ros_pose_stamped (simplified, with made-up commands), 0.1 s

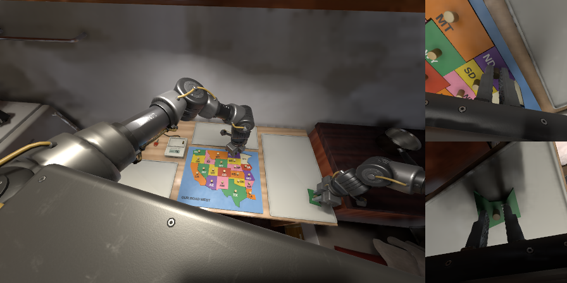R 402 -413 29, 0 0 -100, -99 14 0, 24. L 520 6 32, 0 0 -100, 83 -55 0, 10. Base. Camera 118 19 730, 53 15 -83, 27 -96 0
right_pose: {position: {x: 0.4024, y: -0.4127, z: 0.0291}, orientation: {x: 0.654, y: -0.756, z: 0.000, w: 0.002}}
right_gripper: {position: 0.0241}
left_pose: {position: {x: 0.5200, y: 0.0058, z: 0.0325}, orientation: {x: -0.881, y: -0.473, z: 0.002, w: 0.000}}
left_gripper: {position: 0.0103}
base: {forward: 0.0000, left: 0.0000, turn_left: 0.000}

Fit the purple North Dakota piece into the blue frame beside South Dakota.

right_pose: {position: {x: 0.4024, y: -0.4126, z: 0.0291}, orientation: {x: 0.655, y: -0.756, z: 0.001, w: 0.003}}
right_gripper: {position: 0.0001}
left_pose: {position: {x: 0.5198, y: 0.0066, z: 0.0323}, orientation: {x: -0.881, y: -0.473, z: 0.002, w: 0.000}}
left_gripper: {position: 0.0243}
base: {forward: -0.0001, left: 0.0000, turn_left: 0.000}
